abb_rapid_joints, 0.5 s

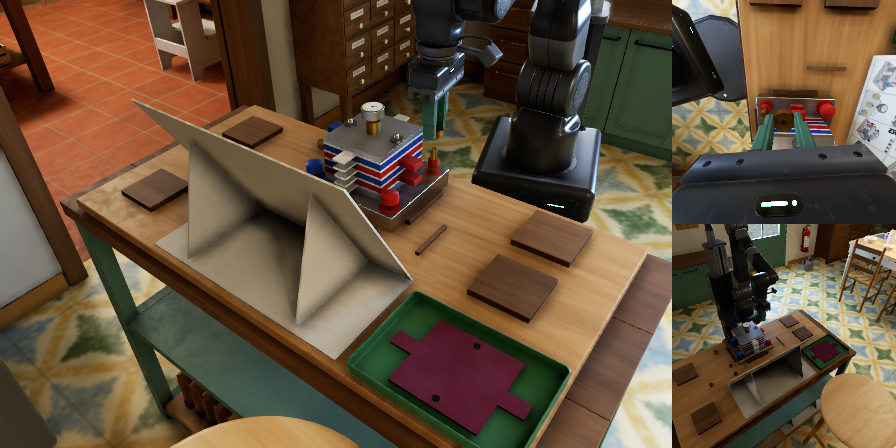R joints 16 12 95 0 72 -96, 398 -165 177, 0 0 -100, 98 -18 0, 27. Torso joints 328. Base. Camera 1228 34 645, -71 -34 -62, -39 92 -6
MoveAbsJ [16.0,12.5,95.4,0.1,72.3,-95.9], vmax, fine, tool0;
g_MoveTo 27.0;
Set_torso [327.5];
Set_base [0.0,0.0,0.0];

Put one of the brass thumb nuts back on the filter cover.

MoveAbsJ [24.1,15.7,85.4,-0.2,79.0,-141.5], vmax, fine, tool0;
g_MoveTo 0.1;
Set_base [-0.1,-0.1,0.0];
